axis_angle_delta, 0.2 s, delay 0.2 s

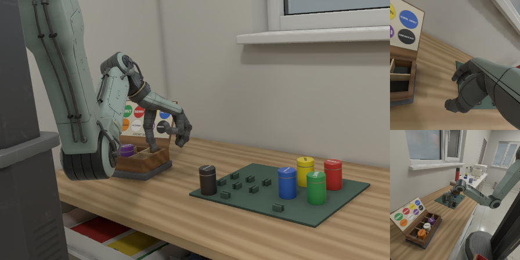R 591 94 929, 1 1 -100, 77 -64 0, 58, tips 20 17 149, 30 94 151, 9 94 150, -14 48 80. Base. Camera -542 -577 1274, 87 44 -23, 43 -90 -8

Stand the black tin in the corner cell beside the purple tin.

position: -3.3 -9.8 -0.1; rotation: -0.34 0.70 0.62 0.9; gripper: 5.9; thumb: 0.0 0.0 0.0; index: 0.0 0.0 0.0; middle: 0.0 0.0 0.0; ring: 0.0 0.0 0.0
base: 0.0 0.0 0.0
